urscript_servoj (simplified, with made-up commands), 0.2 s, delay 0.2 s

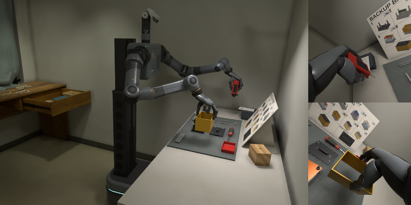R joints 9 49 -26 122 22 -75 48, 537 -248 173, -1 0 -100, 100 -6 -1, 80, tips 17 -1 123, 28 96 125, 6 96 124, -13 42 57. L joints 36 41 -26 91 28 -76 40, 694 284 244, 1 2 -100, -99 -16 -2, 36, tips 13 -21 123, 26 -72 125, 6 -74 125, -14 -67 121. Torso joints 691. Base. Camera 654 -1564 613, -31 91 -28, 94 33 3
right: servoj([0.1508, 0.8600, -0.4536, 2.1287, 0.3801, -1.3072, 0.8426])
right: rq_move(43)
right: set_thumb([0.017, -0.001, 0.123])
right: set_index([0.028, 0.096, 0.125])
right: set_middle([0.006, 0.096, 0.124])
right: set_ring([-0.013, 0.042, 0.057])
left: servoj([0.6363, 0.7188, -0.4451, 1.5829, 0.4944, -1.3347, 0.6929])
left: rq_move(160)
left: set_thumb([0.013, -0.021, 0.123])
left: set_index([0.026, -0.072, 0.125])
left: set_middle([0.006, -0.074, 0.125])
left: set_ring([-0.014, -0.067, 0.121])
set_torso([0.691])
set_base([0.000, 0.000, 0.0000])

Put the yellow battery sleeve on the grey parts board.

right: servoj([0.0880, 0.8045, -0.5155, 1.9685, 0.2709, -1.1192, 0.8325])
right: rq_move(82)
right: set_thumb([0.019, 0.028, 0.122])
right: set_index([0.027, 0.080, 0.125])
right: set_middle([0.006, 0.082, 0.124])
right: set_ring([-0.013, 0.041, 0.058])
left: servoj([0.6366, 0.7196, -0.4449, 1.5875, 0.4932, -1.3389, 0.6943])
left: rq_move(200)
left: set_thumb([0.019, -0.053, 0.113])
left: set_index([0.024, -0.052, 0.120])
left: set_middle([0.006, -0.062, 0.121])
left: set_ring([-0.015, -0.067, 0.121])
set_base([0.000, 0.000, 0.0005])
